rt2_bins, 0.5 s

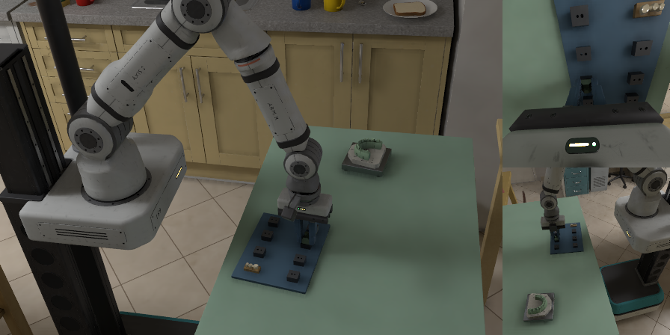R 508 -17 37, 1 0 -100, -99 14 -1, 18. Base. Camera 657 -979 968, -21 77 -60, 98 21 -8

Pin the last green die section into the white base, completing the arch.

0 129 130 149 128 128 129 255 128 128 128
